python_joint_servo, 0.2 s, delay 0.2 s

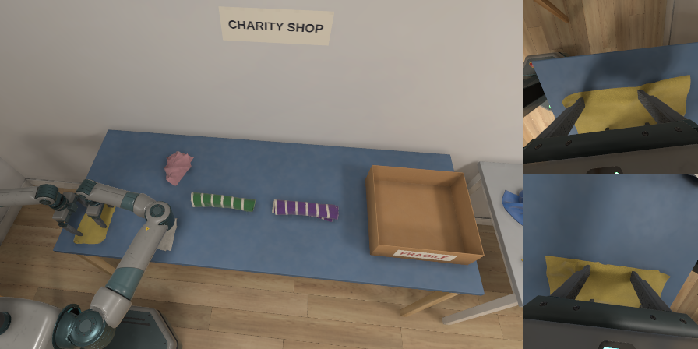R joints 86 17 -87 98 88 -85 -12, 578 23 835, -1 12 -99, -100 -4 0, 95. L joints 91 37 -95 114 90 -79 -11, 544 122 835, 0 -12 -99, 100 4 0, 126. Torso joints 598. Base. Camera 3 -807 2245, 53 7 -85, 10 -99 -2
right.servo_j([1.499, 0.301, -1.525, 1.706, 1.529, -1.485, -0.205])
right.gripper.move(0.095)
left.servo_j([1.591, 0.647, -1.654, 1.990, 1.577, -1.381, -0.194])
left.gripper.move(0.126)
torso.move(0.598)
base.move(0.000, 0.000, 0.000)

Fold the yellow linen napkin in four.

right.servo_j([1.503, 0.301, -1.522, 1.707, 1.534, -1.489, -0.204])
right.gripper.move(0.092)
left.servo_j([1.597, 0.647, -1.649, 1.989, 1.585, -1.387, -0.195])
left.gripper.move(0.122)
